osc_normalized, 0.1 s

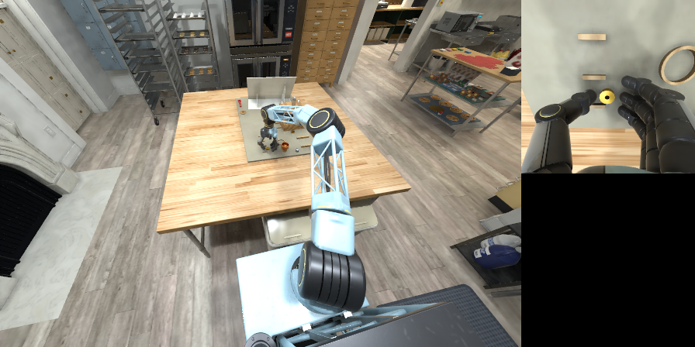R 933 -77 938, 0 0 -100, -7 -100 0, 39, tips 0 -32 176, 30 30 178, 0 30 178, -30 30 178. Base. Camera 15 186 1791, 62 -14 -77, -22 -98 0

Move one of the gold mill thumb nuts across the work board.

[0.000, 0.000, 0.000, 0.000, 0.000, 0.000, 0.72, 0.000, 0.020, 0.000, 0.000, -0.020, 0.000, 0.000, -0.020, 0.000, 0.000, -0.020, 0.000, 0.000, 0.000, 0.000]
